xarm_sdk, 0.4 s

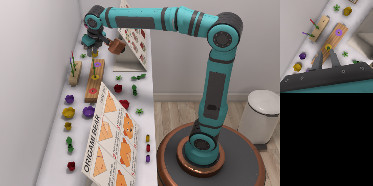R 649 -188 191, 23 -16 -96, -60 -80 -1, 25. Base. Camera 297 1019 1048, 7 -74 -67, -100 -10 0
arm.set_servo_cartesian([648.9, -188.1, 191.0, -179.5, -16.2, -37.3])
arm.set_gripper_position(191)
base.move(0.0, 0.0, 0.0)

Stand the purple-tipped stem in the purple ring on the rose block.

arm.set_servo_cartesian([697.1, -186.9, 209.7, -179.5, -17.7, -37.3])
base.move(0.0, 0.1, 0.0)
